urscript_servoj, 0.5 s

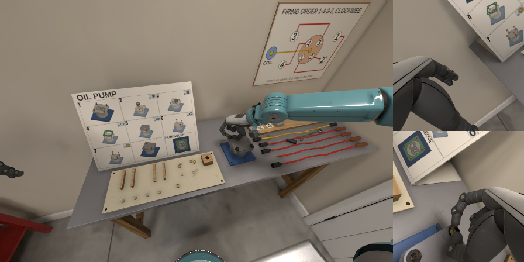R joints 117 64 -122 116 67 -39 36, 510 -260 62, 0 0 -100, 89 45 -1, 0, tips 16 34 106, 27 55 107, 7 45 64. L joints 50 111 -44 134 77 -46 40, 398 410 150, 0 0 -100, -100 0 0, 96, tips 15 12 123, 21 -106 124, 4 -106 125. Torso joints 252. Base. Head -14 44. Camera 170 -20 479, 69 -18 -70, -25 -97 0
servoj([2.0344, 1.1253, -2.1371, 2.0257, 1.1687, -0.6783, 0.6276]) # right
rq_move(254) # right
set_thumb([0.016, 0.034, 0.106]) # right
set_index([0.027, 0.055, 0.107]) # right
set_middle([0.007, 0.045, 0.064]) # right
servoj([0.8717, 1.9389, -0.7738, 2.3331, 1.3406, -0.8060, 0.6973]) # left
rq_move(0) # left
set_thumb([0.015, 0.012, 0.123]) # left
set_index([0.021, -0.106, 0.124]) # left
set_middle([0.004, -0.106, 0.125]) # left
set_torso([0.252])
set_base([0.000, 0.000, 0.0000])
set_head([-0.2485, 0.7754])

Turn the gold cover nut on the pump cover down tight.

servoj([1.8100, 0.9053, -1.8770, 2.1107, 0.8407, -1.4917, 1.8606]) # right
rq_move(255) # right
set_thumb([0.020, 0.045, 0.100]) # right
set_index([0.021, 0.046, 0.102]) # right
set_middle([0.007, 0.046, 0.063]) # right
servoj([0.8689, 1.9345, -0.7729, 2.3306, 1.3371, -0.8073, 0.6982]) # left
set_base([0.000, 0.000, 0.0002])
